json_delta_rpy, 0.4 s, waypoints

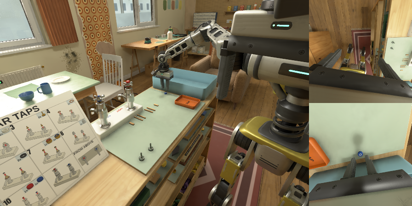R -18 -672 65, -11 -3 -99, 25 -97 0, 28. L 404 -1 388, 0 0 -100, 0 -100 0, 110. Base. Camera 649 60 513, -53 -68 -50, -78 63 -4

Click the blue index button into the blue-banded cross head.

{"right": {"position": {"x": -6.9, "y": -2.1, "z": -20.0}, "rotation": {"roll": -0.1, "pitch": 0.3, "yaw": 0.8}}, "left": {"position": {"x": -0.5, "y": -0.6, "z": -0.5}, "rotation": {"roll": 0.0, "pitch": 0.1, "yaw": 0.0}}, "base": {"forward": -0.2, "left": 0.1, "turn_left": 0.0}}
